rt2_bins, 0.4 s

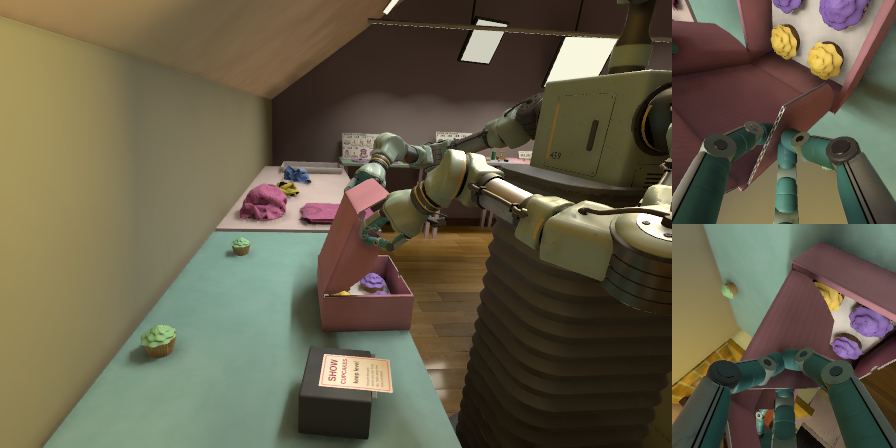R 545 -198 228, 49 56 -67, -87 35 -34, 2, tips 0 -6 145, 7 1 147, -11 8 147. L 545 36 230, 50 -56 -66, -46 48 -75, 3, tips 0 6 145, 13 -7 147, -8 -1 146. Base. Camera 689 734 480, -10 -95 -30, -100 9 4

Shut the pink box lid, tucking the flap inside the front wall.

0 128 137 128 156 155 91 237 128 128 128 128 128 128 128 128 128 129 118 128 98 154 167 239 128 127 127 127 129 126 129 128 127 128 128 128
